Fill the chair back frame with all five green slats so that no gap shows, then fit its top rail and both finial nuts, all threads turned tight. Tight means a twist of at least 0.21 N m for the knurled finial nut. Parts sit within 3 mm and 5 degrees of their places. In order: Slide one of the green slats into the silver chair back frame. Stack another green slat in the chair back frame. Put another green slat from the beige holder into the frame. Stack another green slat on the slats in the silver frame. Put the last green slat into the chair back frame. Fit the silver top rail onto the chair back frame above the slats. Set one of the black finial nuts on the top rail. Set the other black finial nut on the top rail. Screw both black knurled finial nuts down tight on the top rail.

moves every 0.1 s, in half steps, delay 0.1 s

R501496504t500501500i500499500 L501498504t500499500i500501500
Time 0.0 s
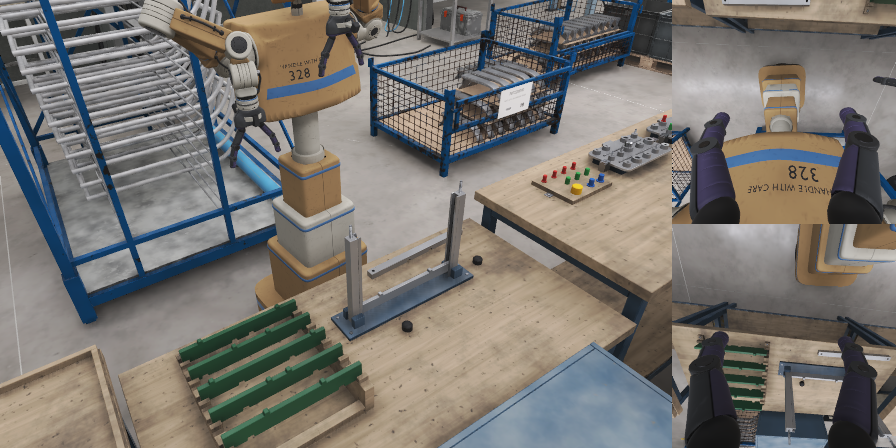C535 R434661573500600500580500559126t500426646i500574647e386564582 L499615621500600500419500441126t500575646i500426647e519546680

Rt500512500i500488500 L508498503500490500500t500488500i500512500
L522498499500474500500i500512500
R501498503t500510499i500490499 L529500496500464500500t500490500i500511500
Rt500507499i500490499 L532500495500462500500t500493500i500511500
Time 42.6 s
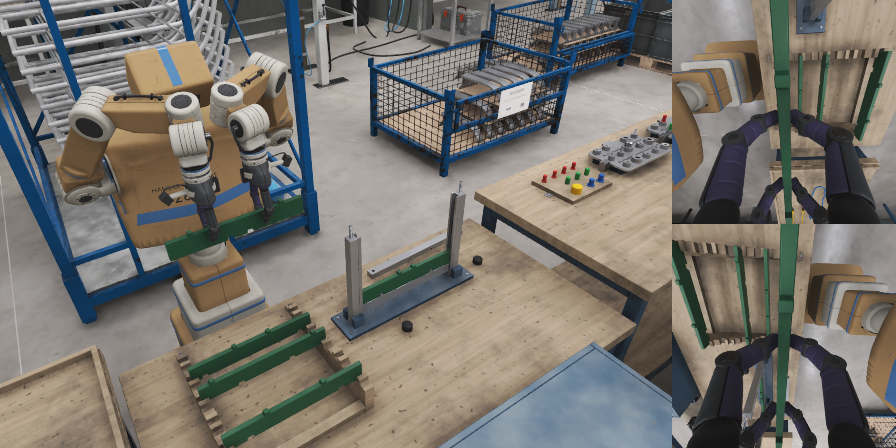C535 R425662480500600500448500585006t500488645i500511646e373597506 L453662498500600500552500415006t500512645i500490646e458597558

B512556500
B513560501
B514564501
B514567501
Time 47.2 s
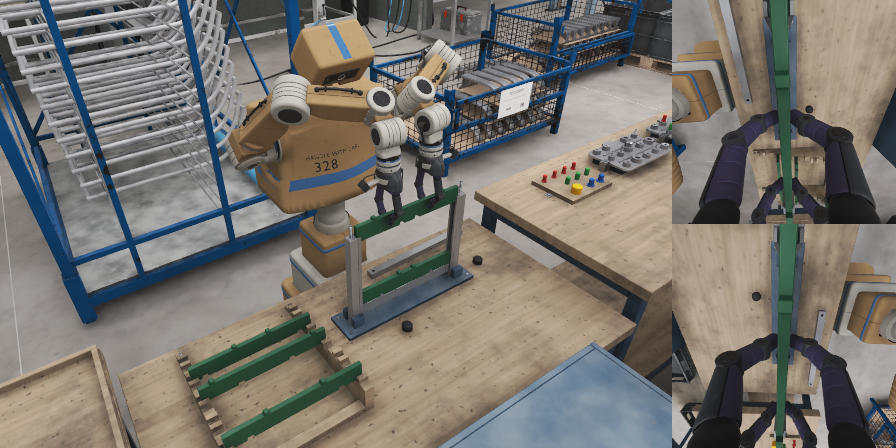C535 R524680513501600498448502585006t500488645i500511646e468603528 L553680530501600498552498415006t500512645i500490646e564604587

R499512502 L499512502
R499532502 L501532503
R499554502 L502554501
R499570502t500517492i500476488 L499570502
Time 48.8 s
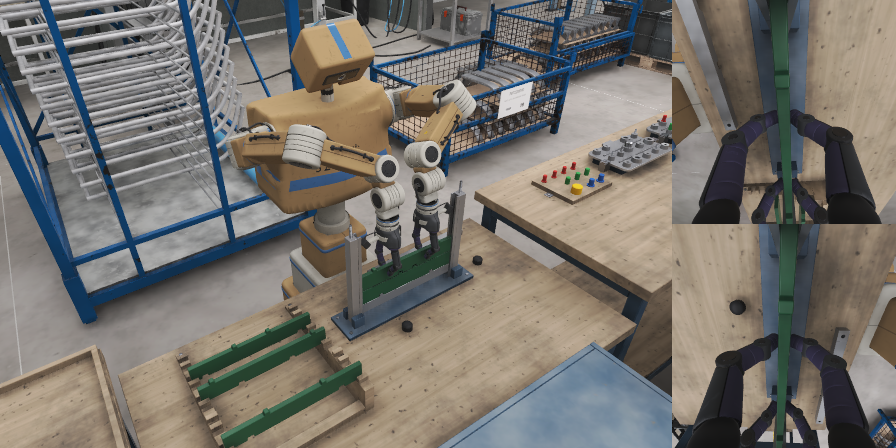C535 R525724513501600499448502585006t500489645i500511647e475628514 L553724530501600498552498415006t500512645i500489646e574629576

hold
R499498502t500512494i500481491 Lt500487494i500519491
Rt500504498i500493497 Lt500496498i500507497
Rt500499500i500501500 Lt500501500i500499500
R499492502t500497500i500503500 L499492502t500503500i500497500
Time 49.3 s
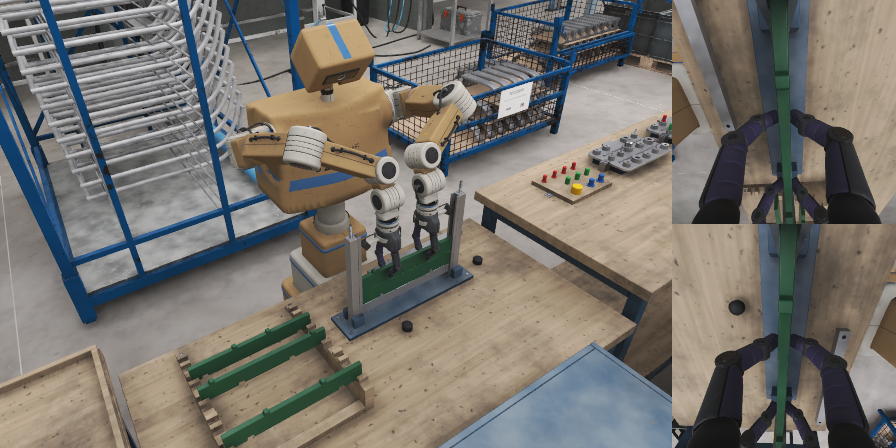C535 R525724513501600498448502585008t500487646i500512647e474628514 L553724530501600498552498415008t500513646i500488647e574629576

R499458502t500495500i500505500 L499458502t500505500i500496500
R498422503t500489500i500511499e488450516 L499422502t500511500i500488499e488450516
R498402503t500492500 L498402503t500508500i500490499
R496402502i500506500 L497402505i500493500
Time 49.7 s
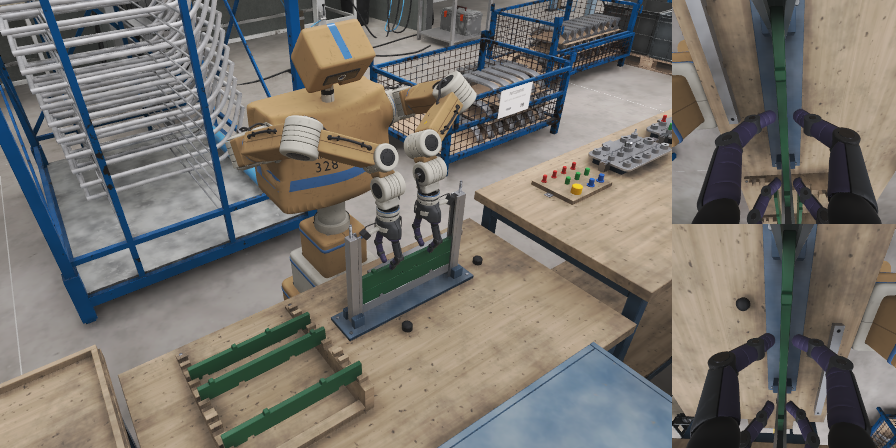C535 R525711513501600498448502585027t500478646i500521646e472619517 L553711530501600498552498415027t500523646i500479646e573620579

R497402501 L499402502i500498500
R499404502 L500402500
R499404502 L499404502
R500402504 L498402503
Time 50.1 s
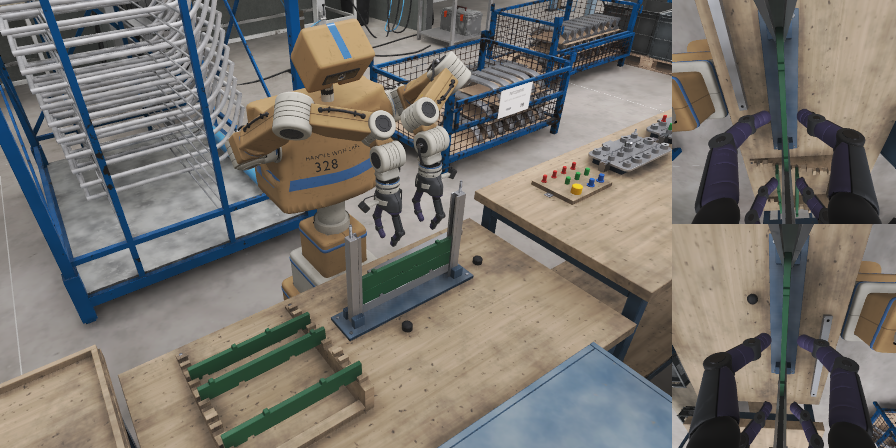C535 R524690513501600498448502585030t500477646i500523647e468608523 L553690530501600498552498415030t500523646i500477646e569609585

R497402505 L497402505
R496404507 L495402509503500499500
R493404515503498502500 L492404516503498499500
R490412520 L489412522503496502500e441464527
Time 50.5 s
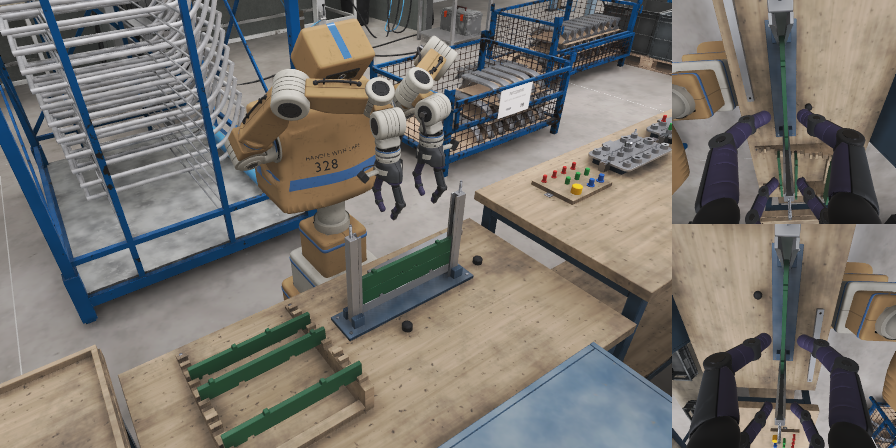C535 R524669514501600499447501585030t500477646i500523647e468599534 L552669531501600499553499415030t500523646i500477646e558600590

R493446515 L492446516e460476520
R498482508 Le484494504
hold
hold
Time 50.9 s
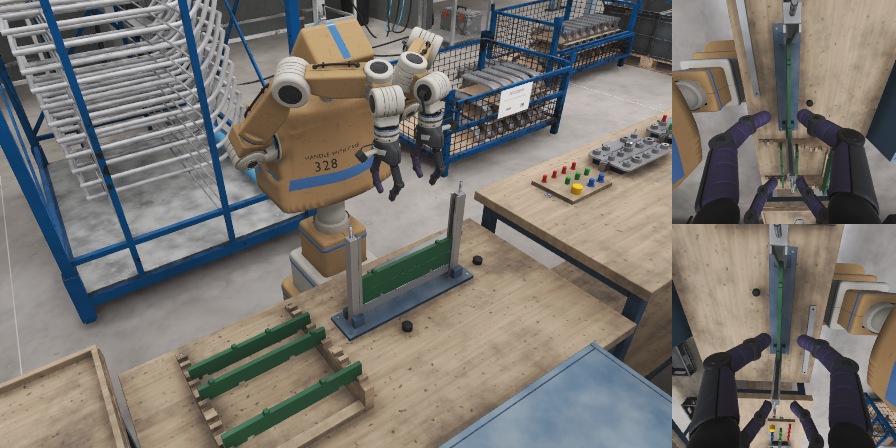C535 R523662516500600500447500585030t500477646i500523647e469597539 L551662533500600500554500416030t500523646i500477646e553596593

hold
hold
L499498506
R496498502 L499498506
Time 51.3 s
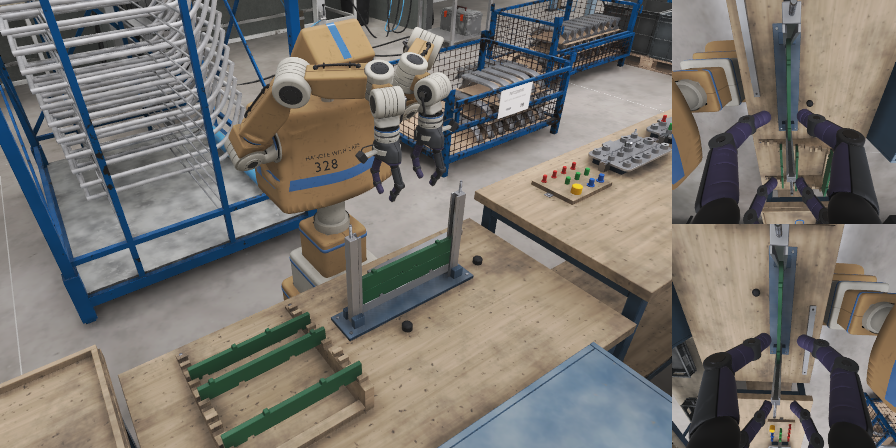C535 R523662516500600500447500585030t500477646i500523647e469597539 L551662533500600500554500416030t500523646i500477646e553596593

hold
hold
hold
B500496500
B500488500
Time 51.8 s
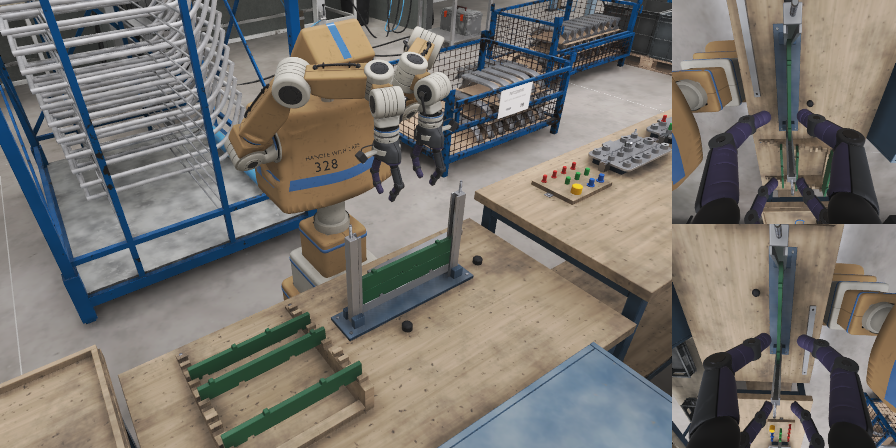C535 R523662516500600500447500585030t500477646i500523647e468597539 L551662534500600500554500416030t500523646i500477646e553596593

B500479500
B501470500
B501462499
B501453499
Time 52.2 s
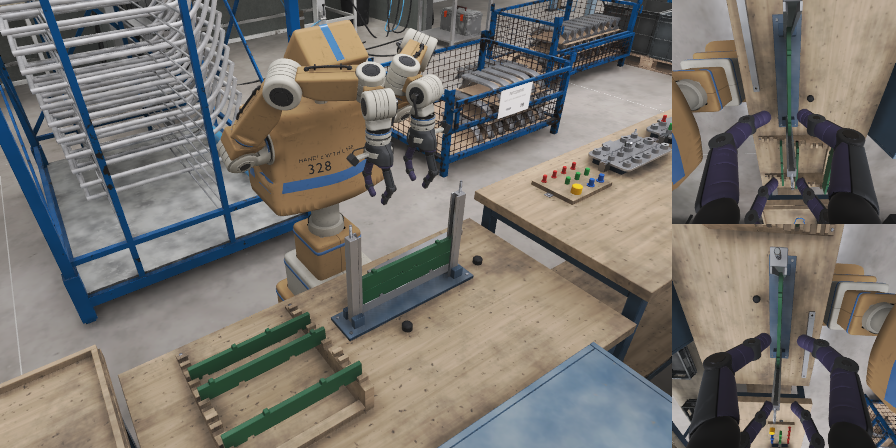C535 R515662510500600500447500585030t500477646i500523647e458597532 L542662528500600500554500416030t500523646i500477646e543596586

B501447499
B501443499
B501436499
B501434499
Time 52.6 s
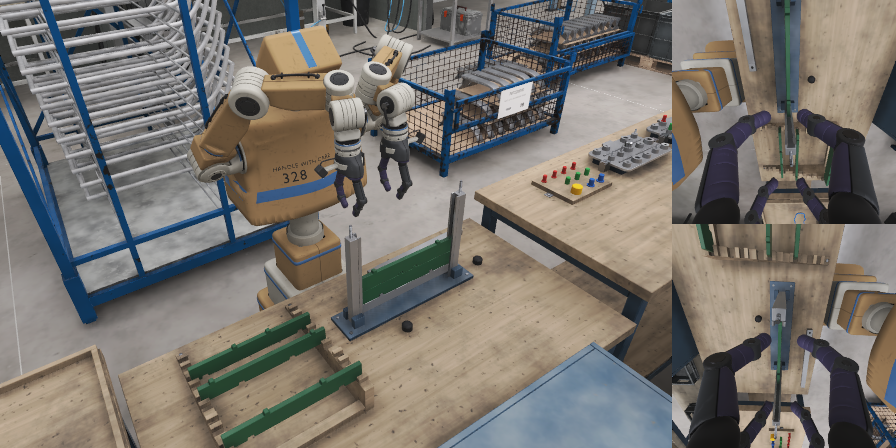C535 R495662497500600500447500585030t500477646i500523647e437597519 L523662515500600500553500415030t500523646i500477646e522596572

B501430499
B501430499
B501430499
B501432499
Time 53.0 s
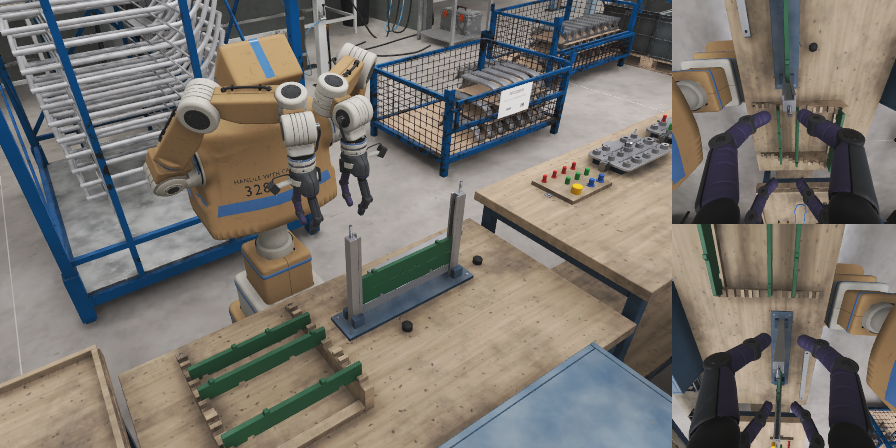C535 R469662481500600500447500585030t500477646i500523647e411597502 L497662498500600500553500415030t500523646i500477646e497596556

B501434499
B501437499
B501441499
B500447499
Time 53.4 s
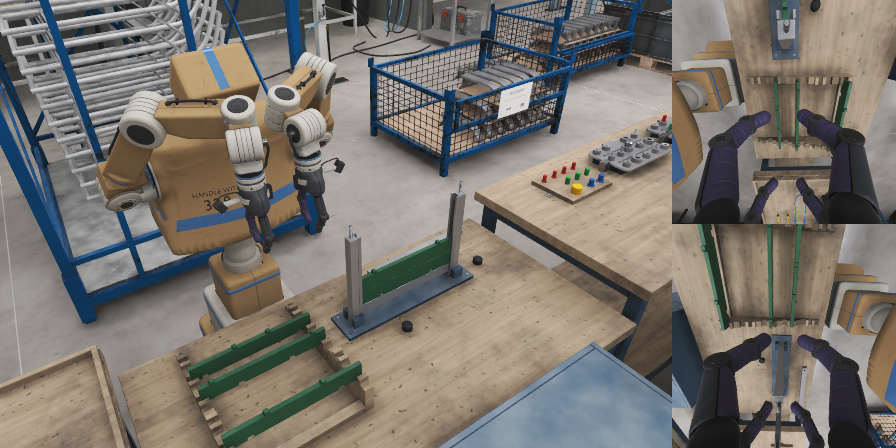C535 R445662465500600500448500585030t500477646i500523647e388597488 L473662483500600500553500415030t500523646i500477646e473596541

B500454499
L503498507 B501461499
B501469499
B500478500
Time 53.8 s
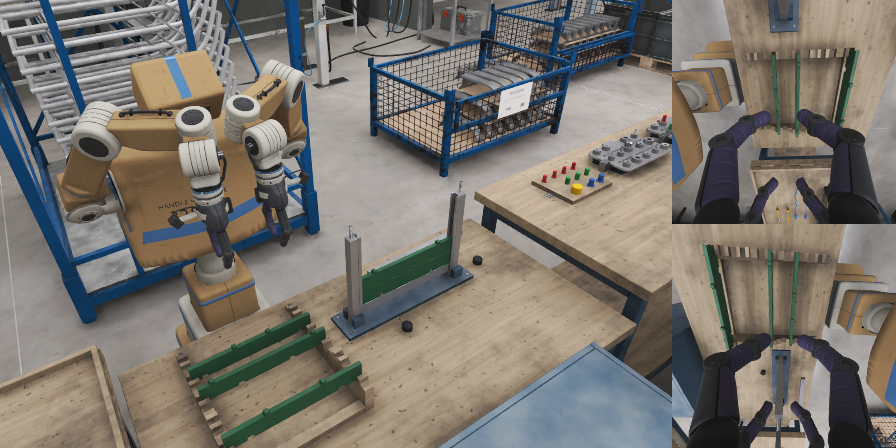C535 R428662455501600500448500585030t500477646i500523647e373597479 L456662472500600500553500415030t500523646i500477646e459596531

R501498505 B500487500
hold
hold
hold
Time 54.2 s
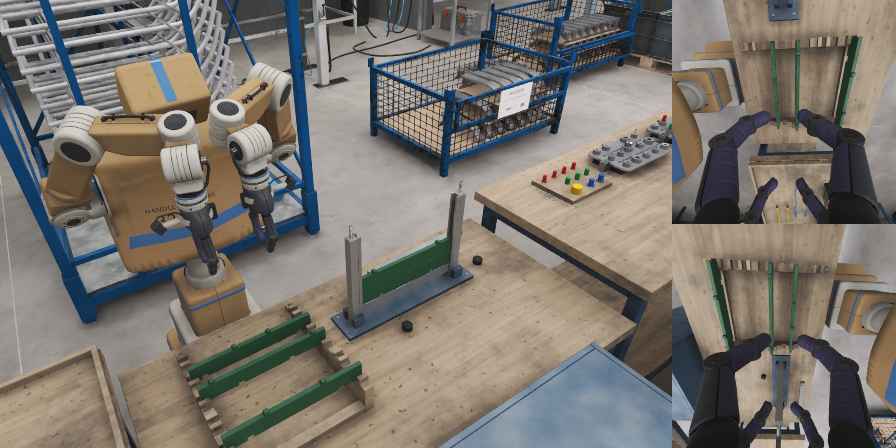C535 R424662453501600500448500585030t500477646i500523647e370597477 L453662470500600500552500415030t500523646i500477646e456596530

hold
hold
hold
hold
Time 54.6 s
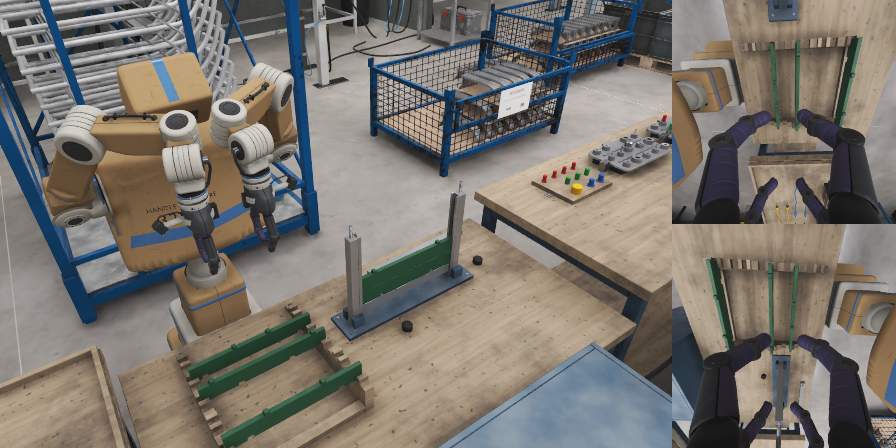C535 R424662453500600500448500585030t500477646i500523647e370597477 L453662470500600500553500415030t500523646i500477646e456596530

R513530478500498493500 L515530479494500503500
R527560451500498484500 L530560453484502507500
R532574438500498481500 L537572441482502510500
R532574438499498478500 L537572441481502509500
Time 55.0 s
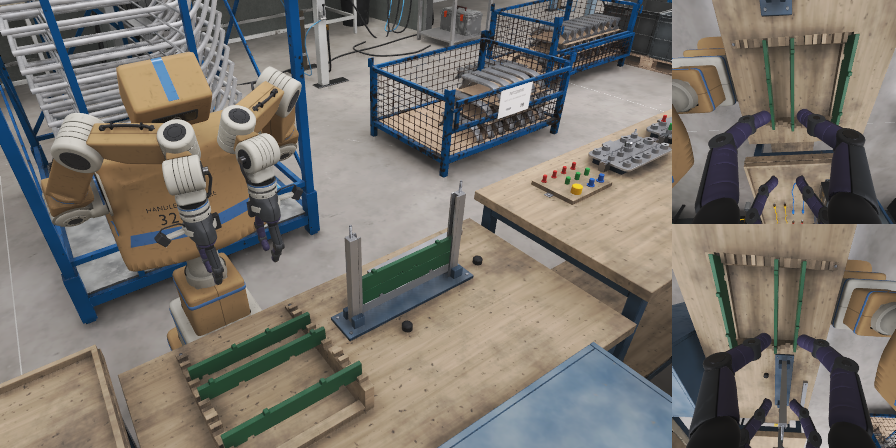C535 R429671446507600500447504585030t500477646i500523647e369603465 L457671463496600494552496415030t500523646i500477646e467602525

R532570442499498478500 L535570444480502507500
R529570443497498477500 L534570446480502507500
R530570441496498479500 L535570444481502509500
R531572439499498478500 L536572442481502509500
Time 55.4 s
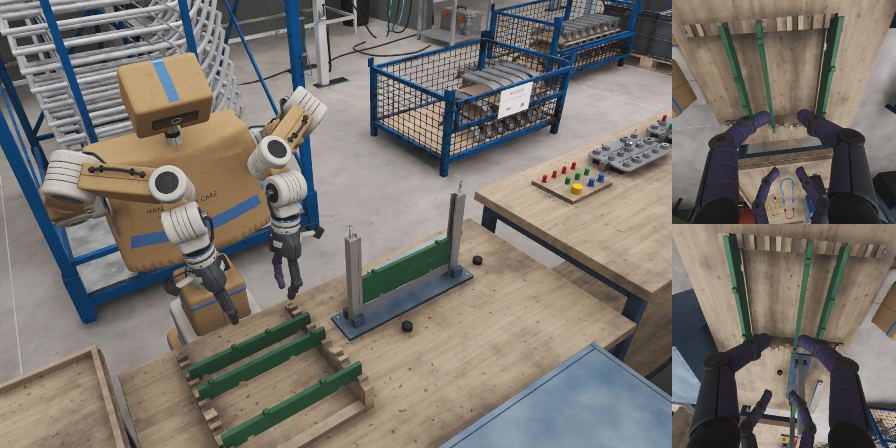C535 R436687433522598500447512584030t500477646i500523647e368614453 L465687450490598481551489415030t500523646i500477646e478613521

R534574439499498478500 L539574442479502508500
R532574438499498478500 L537572441479502508500
R531572439497498477500 L536570442479502508500
R531574439497498477500 L536572442479502508500
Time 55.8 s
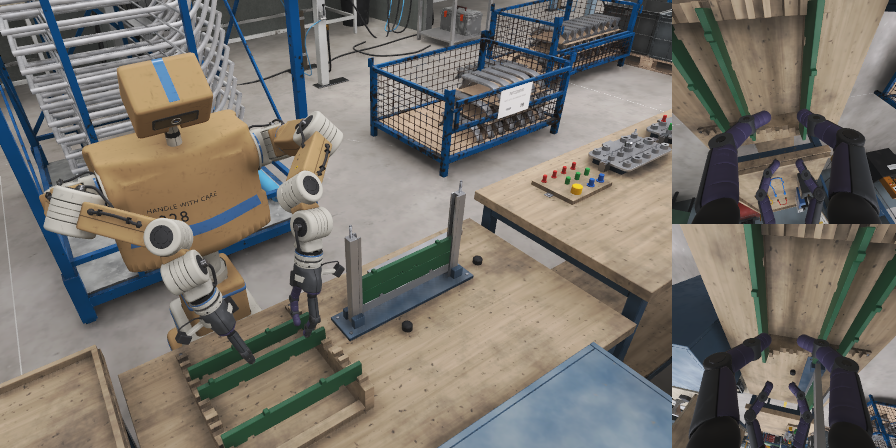C535 R444703419536593501447519583030t500477646i500523647e369629445 L473703437483594469550481416030t500523646i500477646e484628516

R531572439496498479500 L538570443479502508500
R528568445498498480500 L535566449482502508500
R518544466 L524542468486500504500
R503512490497500494500 L506512490
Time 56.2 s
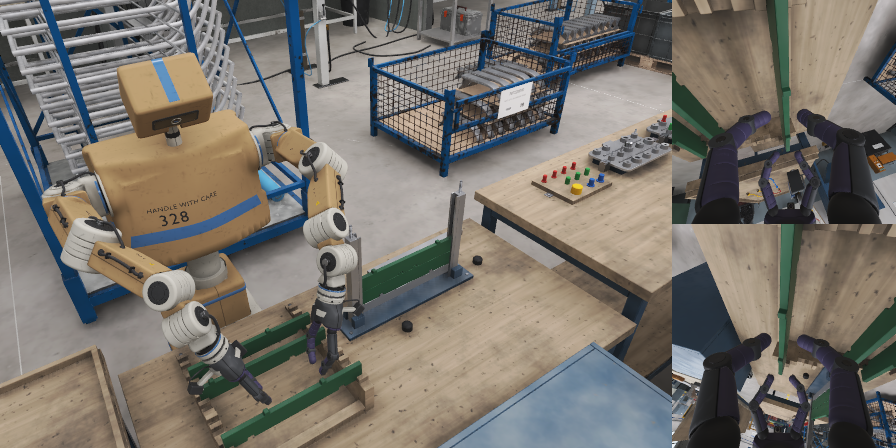C535 R451718407548588502449526582030t500477646i500523647e374645445 L481718425477588459550474417030t500523646i500477646e483644512

hold
hold
R498498503
hold
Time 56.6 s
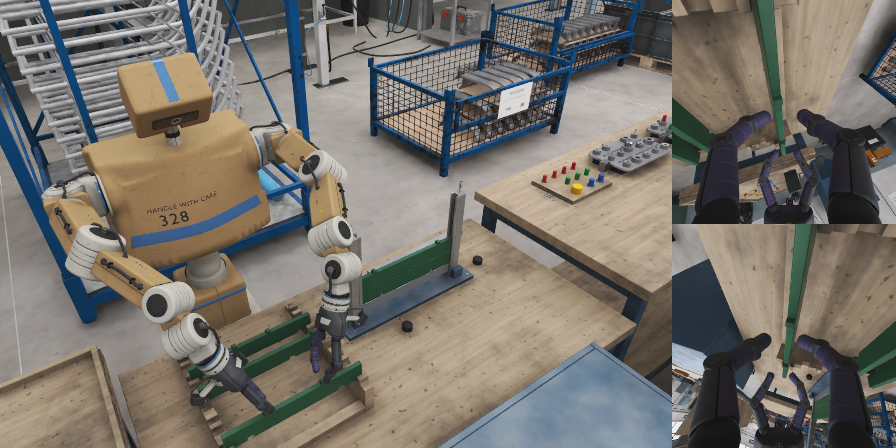C535 R452718406549587501449528582030t500477646i500523647e373645444 L481719424477587456550472418030t500523646i500477646e484644512

hold
L498496503
hold
hold
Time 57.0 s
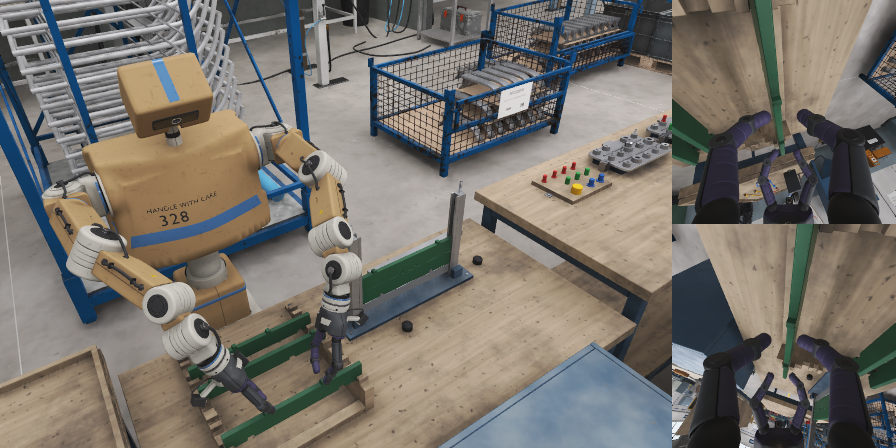C535 R452719406549587501449528582030t500477646i500523647e373645444 L481719424477587456551472418030t500523646i500477646e484644512

R495522504t500504500i500495500 L497522505t500496500i500504500
R495548504 L497548505
R497560505t500504501i500495500 L497560505t500496500i500504500
R496550502t500504501i500495500 L498552503t500496500i500504500
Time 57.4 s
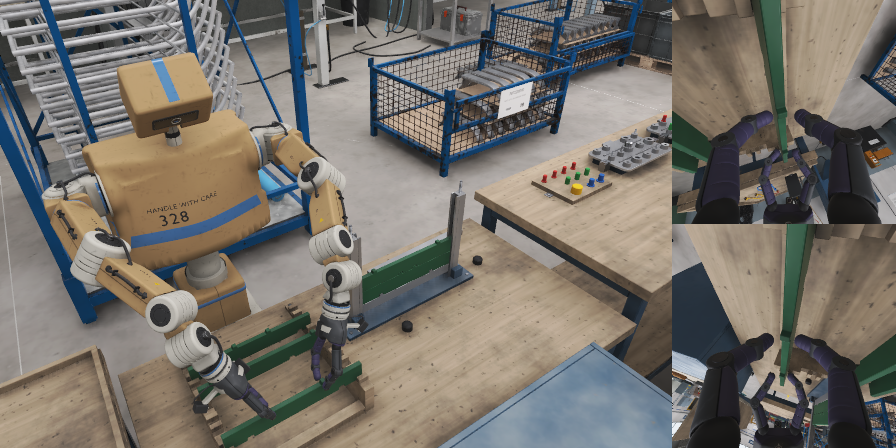C535 R452727406549587501449528582021t500481646i500519647e374651445 L481727424477587457550472418023t500520646i500480646e482650511

R495532504t500504500i500495500 L497532505t500496500i500504500
Rt500506500i500495500 Lt500496500i500504500
Rt500506500i500499500 Lt500496500i500504500
Rt500505500i500501500 Lt500496500i500504500
